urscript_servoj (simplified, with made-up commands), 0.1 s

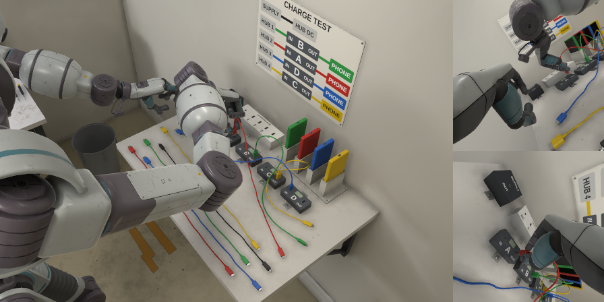R joints 69 -2 -76 70 10 -96 47, 737 144 872, -1 -53 -85, 99 9 -6, 2, tips 27 41 153, 24 71 154, 9 54 83. L joints 19 72 -41 115 -37 -23 102, 612 351 898, 55 -15 -82, -79 22 -57, 13, tips 24 -35 133, 26 -82 135, 9 -54 92. Torso joints 543. Base. Camera 73 -696 1882, 41 55 -73, 80 -60 0
right: servoj([1.2054, -0.0268, -1.3313, 1.2199, 0.1715, -1.6831, 0.8285])
right: rq_move(251)
right: set_thumb([0.027, 0.041, 0.153])
right: set_index([0.024, 0.071, 0.154])
right: set_middle([0.009, 0.054, 0.083])
left: servoj([0.3261, 1.2628, -0.7146, 2.0113, -0.6475, -0.3933, 1.7838])
left: rq_move(227)
left: set_thumb([0.024, -0.035, 0.133])
left: set_index([0.026, -0.082, 0.135])
left: set_middle([0.009, -0.054, 0.092])
set_torso([0.543])
set_base([0.000, 0.000, 0.0000])

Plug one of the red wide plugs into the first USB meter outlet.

right: servoj([1.2010, -0.0253, -1.3193, 1.2157, 0.1791, -1.6753, 0.8324])
right: rq_move(255)
right: set_thumb([0.029, 0.058, 0.148])
right: set_index([0.027, 0.056, 0.149])
right: set_middle([0.009, 0.054, 0.084])
left: servoj([0.3273, 1.2622, -0.7153, 2.0104, -0.6462, -0.3929, 1.7828])
left: set_thumb([0.024, -0.034, 0.133])
set_base([0.000, 0.000, -0.0002])
